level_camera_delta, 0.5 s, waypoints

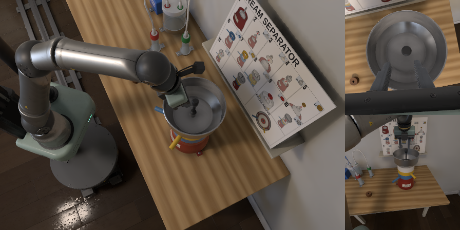R 31 755 335, 34 93 11, 31 -1 -95, 42. Base. Camera 1934, -1 94 35, 100 1 0

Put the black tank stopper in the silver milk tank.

R417470504503500493500 B500500500
